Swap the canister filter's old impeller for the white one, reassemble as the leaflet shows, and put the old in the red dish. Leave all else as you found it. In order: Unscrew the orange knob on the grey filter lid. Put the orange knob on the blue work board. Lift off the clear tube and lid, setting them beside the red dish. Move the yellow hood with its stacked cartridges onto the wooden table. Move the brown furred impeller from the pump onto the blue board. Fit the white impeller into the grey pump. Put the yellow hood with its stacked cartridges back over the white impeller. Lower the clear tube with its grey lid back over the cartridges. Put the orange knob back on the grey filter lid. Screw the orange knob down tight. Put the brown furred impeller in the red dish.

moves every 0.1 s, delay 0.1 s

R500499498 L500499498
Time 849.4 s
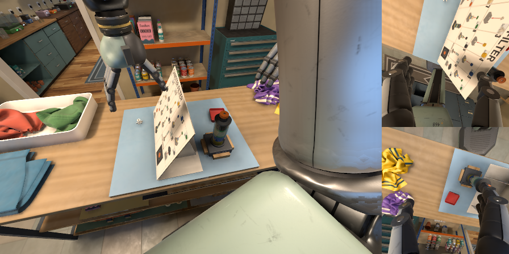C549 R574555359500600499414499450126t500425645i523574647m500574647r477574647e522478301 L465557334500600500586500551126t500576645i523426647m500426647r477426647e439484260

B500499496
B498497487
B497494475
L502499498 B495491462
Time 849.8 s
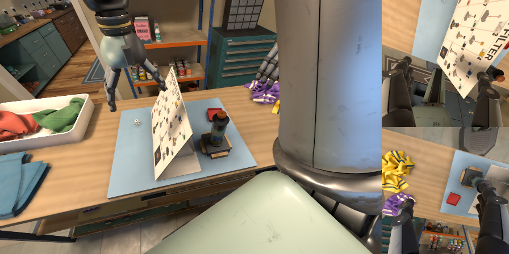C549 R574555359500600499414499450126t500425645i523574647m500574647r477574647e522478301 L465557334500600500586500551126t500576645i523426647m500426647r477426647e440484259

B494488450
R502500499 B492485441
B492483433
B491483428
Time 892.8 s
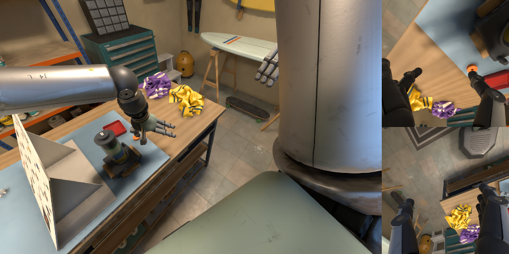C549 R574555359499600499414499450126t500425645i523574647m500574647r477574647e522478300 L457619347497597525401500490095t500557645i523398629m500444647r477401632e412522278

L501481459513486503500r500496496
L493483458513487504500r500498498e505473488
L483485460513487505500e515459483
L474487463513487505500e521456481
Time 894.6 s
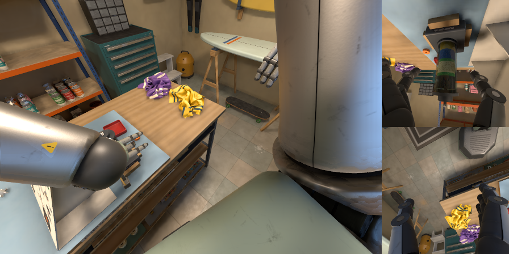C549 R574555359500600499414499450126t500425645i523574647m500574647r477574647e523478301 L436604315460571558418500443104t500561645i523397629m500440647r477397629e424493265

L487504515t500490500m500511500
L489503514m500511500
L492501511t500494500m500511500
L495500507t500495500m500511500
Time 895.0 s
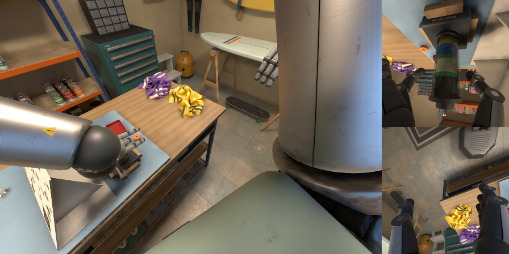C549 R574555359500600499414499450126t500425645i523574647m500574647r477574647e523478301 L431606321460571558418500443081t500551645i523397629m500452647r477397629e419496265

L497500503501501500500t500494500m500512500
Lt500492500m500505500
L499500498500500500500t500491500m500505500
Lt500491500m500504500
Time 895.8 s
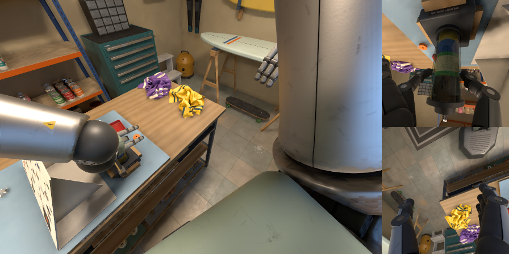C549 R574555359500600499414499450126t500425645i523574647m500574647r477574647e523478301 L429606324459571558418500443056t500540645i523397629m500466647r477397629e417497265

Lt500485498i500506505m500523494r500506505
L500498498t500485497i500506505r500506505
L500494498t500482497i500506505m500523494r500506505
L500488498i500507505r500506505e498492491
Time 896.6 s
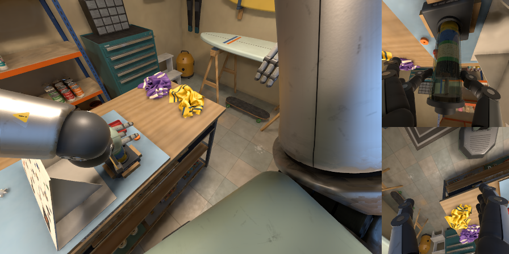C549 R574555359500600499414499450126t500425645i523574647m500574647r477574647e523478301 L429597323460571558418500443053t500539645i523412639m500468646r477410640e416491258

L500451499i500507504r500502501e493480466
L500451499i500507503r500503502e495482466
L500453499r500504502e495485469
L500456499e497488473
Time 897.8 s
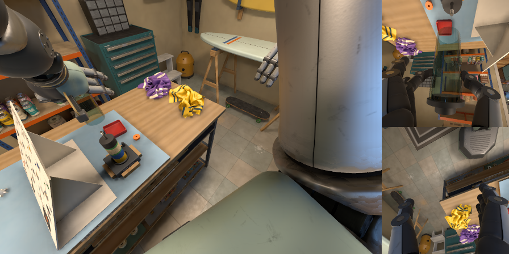C549 R574555359500600499414499450126t500425645i523574647m500574647r477574647e523478301 L422555334460571558418500443053t500539645i523422645m500468646r477420644e411480236

L471518539e492518527
L473524536e492521528
L474529533e492523528
L476533532e487530529
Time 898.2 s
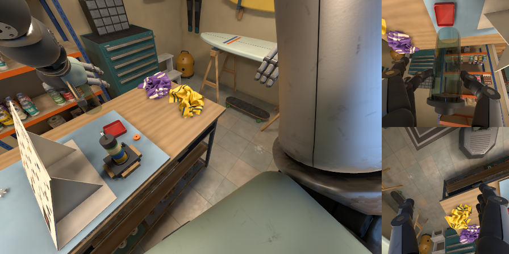C549 R574555359500600499414499450126t500425645i523574647m500574647r477574647e523478301 L411561349460571557418500443053t500539645i523422645m500468646r477422645e408487247

L477535531e484535529
L477537530e484540528
L478538529e487541526
L479539529e492539525
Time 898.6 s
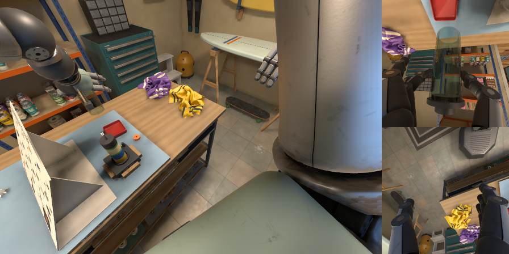C549 R574555359500600499414499450126t500425645i523574647m500574647r477574647e523478301 L399577365460571557418500443053t500539645i523422645m500468646r477422645e403501259

L480538529502500500500e493541524
L481538528e497541523
L482540527
L485539525
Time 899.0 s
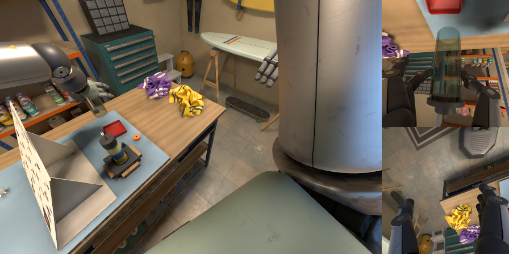C549 R574555359500600499414499450126t500425645i523574647m500574647r477574647e523478300 L389595378459571558418500442053t500539645i523422645m500468646r477422645e400518269

L489535518e502539517
L493529511
L497521504
L501513500
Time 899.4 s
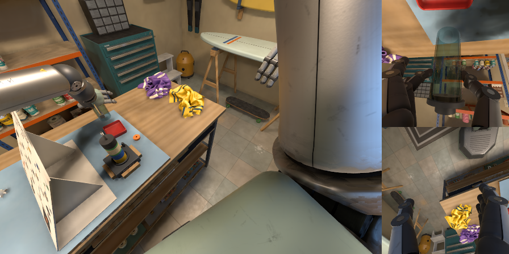C549 R574555359500600499414499450126t500425645i523574647m500574647r477574647e523478300 L384610387459571558418500442053t500539645i523422645m500468646r477422645e401533275

L501507498
L501504498
hold
hold
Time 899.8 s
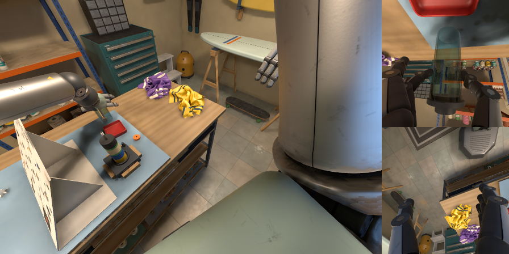C549 R574555359500600499414499450126t500425645i523574647m500574647r477574647e523478300 L384615388459570558418500442053t500539645i523422645m500468646r477422645e401536276

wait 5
L500498498
hold
hold
Lt500492499m500512498
Lt500501500m500501500
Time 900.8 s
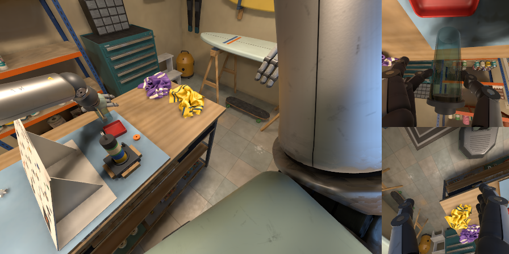C549 R574555359500600499414499450126t500425645i523574647m500574647r477574647e523478300 L384615387459570558418500443053t500539645i523422645m500468646r477422645e401536276

Lm500499500
L501499499500499500500t500501500
Lm500500499
L501499498t500501500i500498499m500499500r500498499
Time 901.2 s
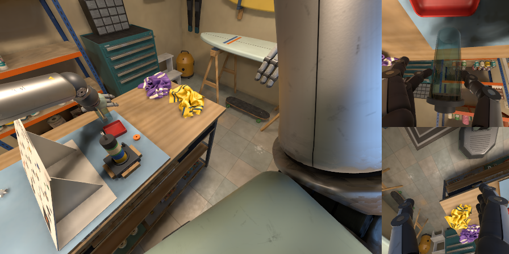C549 R574555359500600499414499450126t500425645i523574647m500574647r477574647e523478300 L384615388459570558419500442057t500541645i523422645m500466647r477422645e402536277

L502498494t500505500i500495498m500494500r500496498
L505497490500501500500t500510500i500486493m500488500r500486492
L509496484t500512500i500484491m500487500r500483490
L512494479t500511500i500487491m500488500r500484490
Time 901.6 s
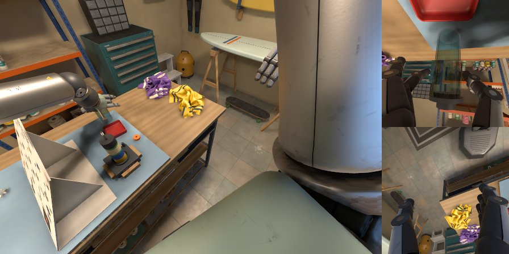C549 R574555359500600499414499450126t500425645i523574647m500574647r477574647e523478300 L385614386459570558418500442066t500544645i523417642m500461647r477417642e400535275

L514485476t500510500i500488491m500489500r500488492e493483489
L516474475t500506500m500493500r500493494
L517464471t500502500r500496496
L518460468i500497498
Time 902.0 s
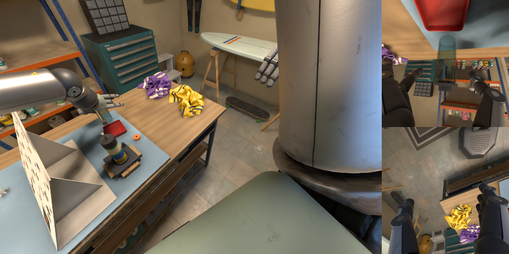C549 R574555359500600499414499450126t500425645i523574647m500574647r477574647e523478300 L391608377459570559418501443091t500556645i523401632m500447647r477400631e397527270

L518459466e495471480
L518460464i500499499r500499499e497471480
L520463462e498473480
L522468460e499476480
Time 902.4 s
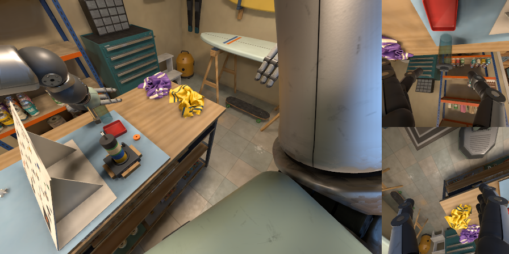C549 R574555359500600499414499450126t500425645i523574647m500574647r477574647e523478301 L400589361460570559418501443091t500556645i523398630m500446647r477398629e393515261

L524476457i500497497e501479482
L527485455e506476484
L528500456e512476490
L529513459e518478497
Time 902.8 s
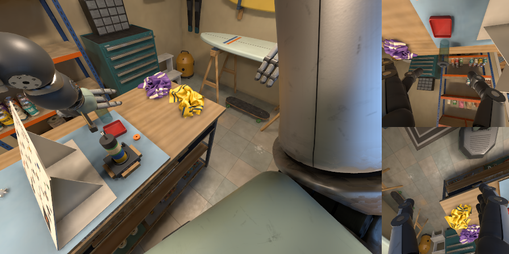C549 R574555359500600499414499450126t500425645i523574647m500574647r477574647e523478301 L411580343460570559418501443092t500556645i523399631m500446647r477398629e394504252

L528527462i500497497e522485507
L526535467e521496518
L524541472e522505527
L523545475e532504531
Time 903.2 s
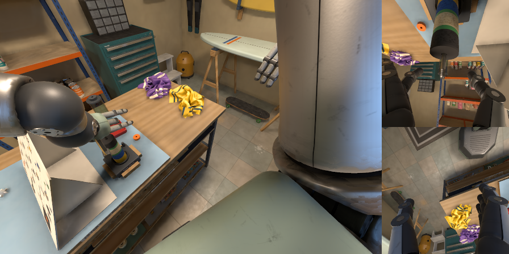C549 R574555359500600499414499450126t500425645i523574647m500574647r477574647e523478301 L423593328460570559418501443092t500556645i523399631m500446647r477398629e402497255

L521545476499500500500e536508533
L520542476e534516535
L517536478e528521532
L514528482e529514524
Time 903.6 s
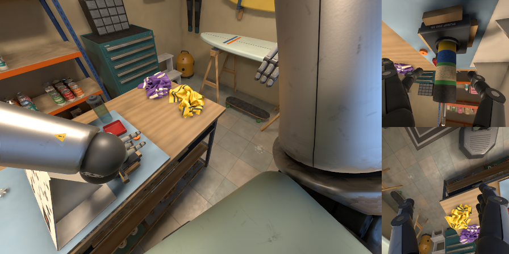C549 R574555359500600499414499450126t500425645i523574647m500574647r477574647e522478301 L432612318460570558418500443092t500556645i523399631m500446647r477398629e417501269

L508517488e525503513
L504508492e518498505
L501502495e507498501
hold
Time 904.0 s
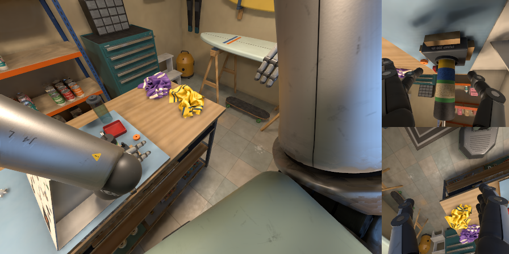C549 R574555359500600499414499450126t500425645i523574647m500574647r477574647e522478301 L436618314460570558418500443092t500556645i523399631m500446647r477398629e428504276

hold
hold
L500500499
hold
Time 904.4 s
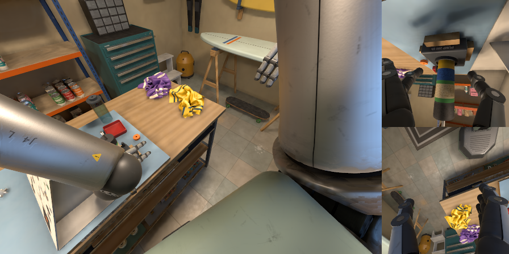C549 R574555359500600499414499450126t500425645i523574647m500574647r477574647e523478301 L436618314460571558418500443092t500556645i523399631m500446647r477398629e429504276

hold
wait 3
L499500499
hold
hold
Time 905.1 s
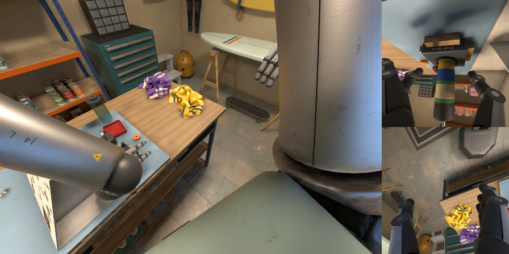C549 R574555359500600499414499450126t500425645i523574647m500574647r477574647e523478301 L436619314460571558418500443092t500556645i523399631m500446647r477398629e429505276

hold
L497502502t500496500i500498498m500503500
L493506507t500493500m500506500
L490509512t500490500m500509500
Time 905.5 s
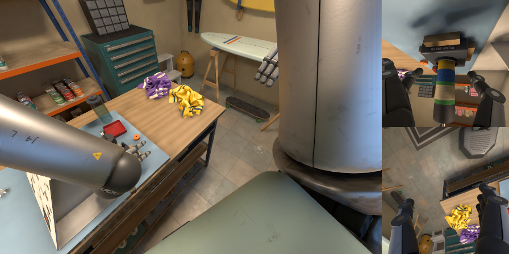C549 R574555359500600499414499450126t500425645i523574647m500574647r477574647e522478301 L435619315460571558418500443091t500555645i523400631m500447647r477398629e428505276

L488511515t500490500m500511500
L489510514m500512500
L492508511t500494500m500512500
L494504506501500500500t500495500m500512500e495505501
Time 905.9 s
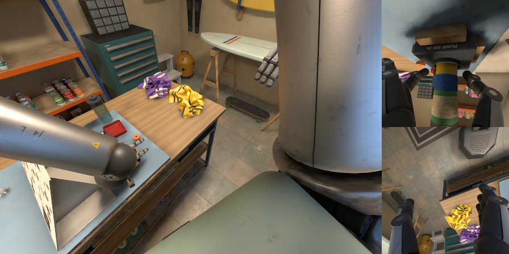C549 R574555359500600499414499450126t500425645i523574647m500574647r477574647e523478301 L430624322459571558418500443067t500545645i523400632m500460647r477398629e422510277

L497502503501501500500t500494500m500511500e497501500
Lt500492500m500505500
Lt500490500m500505500
L500499498500499499500t500489500
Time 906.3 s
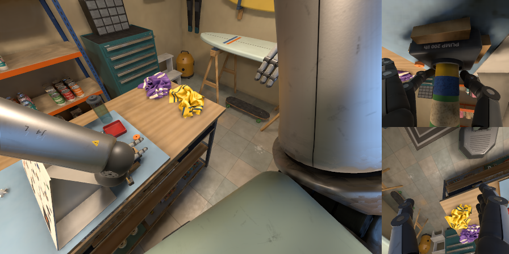C549 R574555359500600499414499450126t500425645i523574647m500574647r477574647e522478301 L429625324460570559418500443050t500538645i523400632m500471647r477398629e421511277

Lt500497499i500498498m500507498
Lt500491498i500500499m500518495r500501502
Lt500483495i500503502m500531488r500503503
Lt500477493i500505504m500535485r500506505
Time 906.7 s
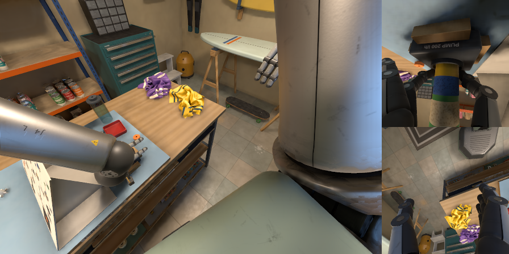C549 R574555359500600499414499450126t500425645i523574647m500574647r477574647e523478301 L429625323460571558418501443042t500534645i523402633m500475646r477398629e421511277

Li500505504m500532486r500506505
Lt500476493i500495496m500533486r500496496
Li500495496r500494495
hold
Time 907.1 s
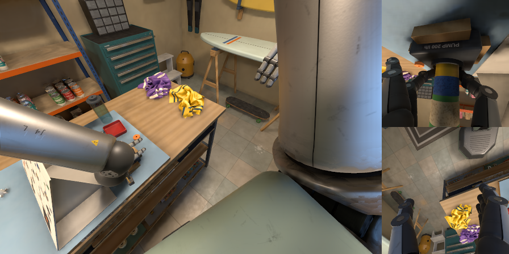C549 R574555359500600499414499450126t500425645i523574647m500574647r477574647e523478301 L429625323460571558418501443040t500533645i523406637m500475646r477401632e421511277

Li500495496
hold
hold
Li500496496
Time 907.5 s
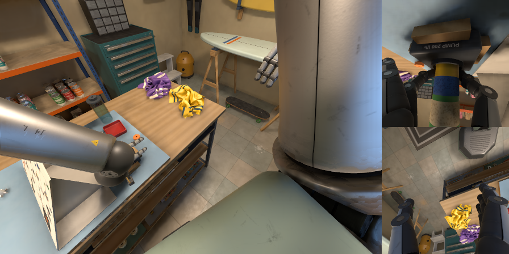C549 R574555359500600499414499450126t500425645i523574647m500574647r477574647e523478301 L429625323460571558418501443040t500533645i523402633m500475646r477396628e421511277

hold
hold
hold
L500495499
L499489499
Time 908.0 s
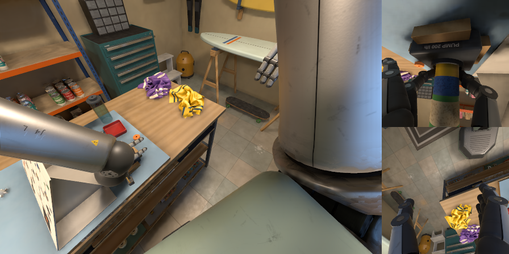C549 R574555359500600499414499450126t500425645i523574647m500574647r477574647e523478301 L429625323460571558418501442040t500533645i523403634m500475646r477396628e421511277

L499478499
L500468498
L500458498e495470474
L500451498
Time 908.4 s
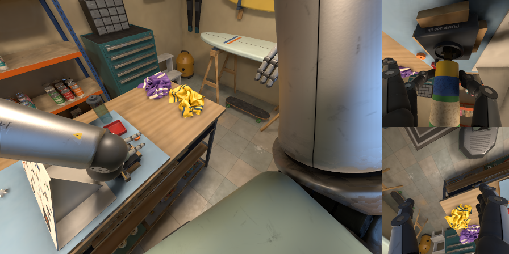C549 R574555359500600499414499450126t500425645i523574647m500574647r477574647e523478301 L429617323460571558418501443040t500533645i523403634m500475646r477396628e419504272

L500446498
L500446498
L500451498e495475465
L500458498
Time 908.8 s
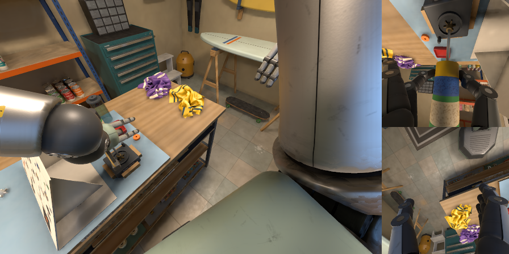C549 R574555359500600499414499450126t500425645i523574647m500574647r477574647e523478301 L429592323460571558418501443040t500533645i523403634m500475646r477396628e415490256

L500468499
L500476500
L503485504500501501500
L508490509500502501500
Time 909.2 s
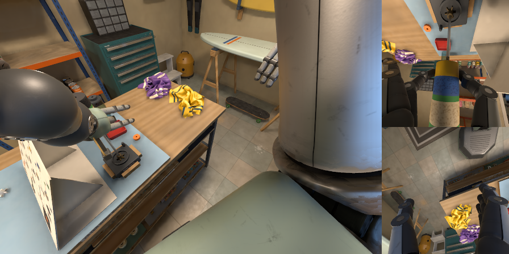C549 R574555359500600499414499450126t500425645i523574647m500574647r477574647e523478301 L429580324460571558418501443040t500533645i523403634m500475646r477396628e413484246

L516492518500503500500
L522493525500504500500e514502514
L527499530501505500500e519505521
L529507533501506500500e520510528
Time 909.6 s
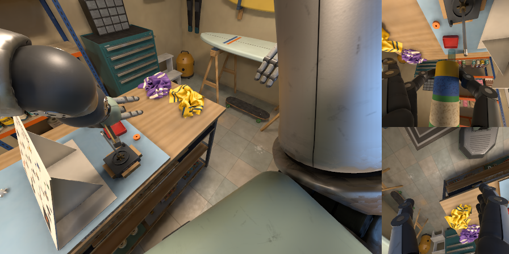C549 R574555359500600499414499450126t500425645i523574647m500574647r477574647e523478301 L436577333463571560415500447040t500533645i523403634m500475646r477396628e418483249

L529518533500506500500e520516533
L526528532500505500500e520522536
L523537529501505500500e518527536
L520542526501505500500e517530535
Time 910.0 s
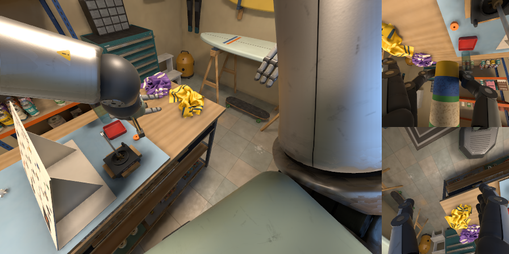C549 R574555359500600499414499450126t500425645i523574647m500574647r477574647e522478301 L447585346467571562412500453040t500533645i523403634m500475646r477396628e426490263

L518545524501504499500e515533532
L516546523501504499500e508541532
L514547522501504500500e495552532
L513548521501504500500e488562531
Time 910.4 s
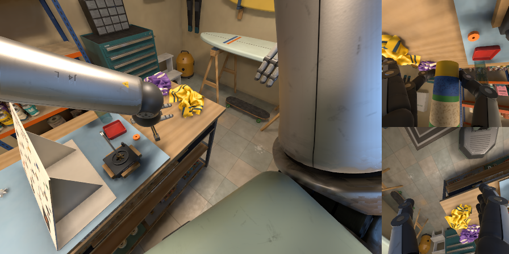C549 R574555359500600499413499450126t500425645i523574647m500574647r477574647e522478300 L456606360471571565409500459040t500533645i523403634m500475646r477396628e433504277

L511548520501504500500e486565525
L510546517501504500500e491559518
L507540512e493549511
L504532507501502500500e494538506
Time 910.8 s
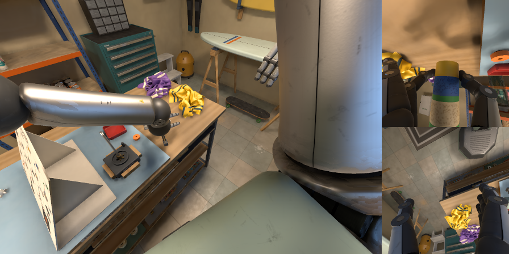C549 R574555359500600499414499450126t500425645i523574647m500574647r477574647e523478300 L461627368475570566407500464040t500533645i523403634m500475646r477396628e429530287

L502522502e495527503
L500514499500501500500e496517501
L499507498e495512500
L499503498e495510500
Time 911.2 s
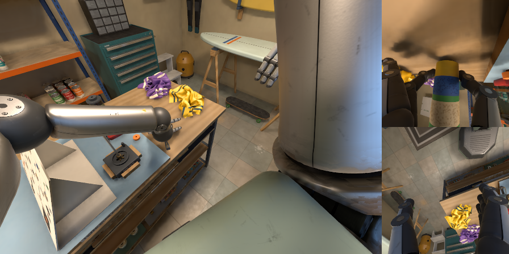C549 R574555359500600499414499450126t500425645i523574647m500574647r477574647e522478300 L462637370475570567406500465040t500533645i523403634m500475646r477396628e427542290

L500500499
L500500499
hold
L500500498
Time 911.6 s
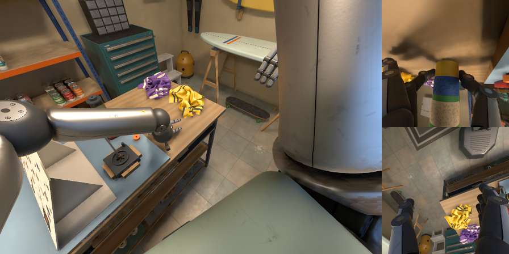C549 R574555359500600499414499450126t500425645i523574647m500574647r477574647e522478300 L462638370476570567406500466040t500533645i523403634m500475646r477396628e426545290

hold
L499500498
hold
L500500499
